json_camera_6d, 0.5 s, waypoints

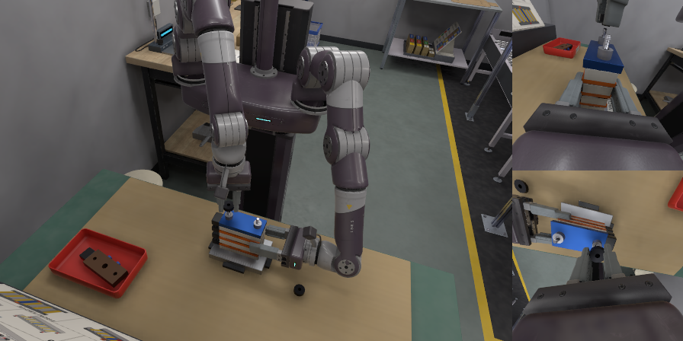R -67 84 801, -6 74 67, -99 1 -10, 25. L 6 174 845, -95 -18 27, 32 -61 72, 52. Base. Camera 784, 6 -74 -66
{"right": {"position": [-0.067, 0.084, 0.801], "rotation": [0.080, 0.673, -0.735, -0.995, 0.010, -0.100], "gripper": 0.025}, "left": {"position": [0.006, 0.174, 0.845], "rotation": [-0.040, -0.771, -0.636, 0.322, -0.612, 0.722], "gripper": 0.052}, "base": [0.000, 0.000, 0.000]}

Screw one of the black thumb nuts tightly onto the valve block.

{"right": {"position": [-0.067, 0.095, 0.812], "rotation": [0.080, 0.673, -0.736, -0.995, 0.010, -0.099], "gripper": 0.015}, "left": {"position": [0.005, 0.175, 0.846], "rotation": [-0.048, -0.770, -0.636, 0.322, -0.615, 0.720], "gripper": 0.066}, "base": [0.000, 0.000, 0.000]}
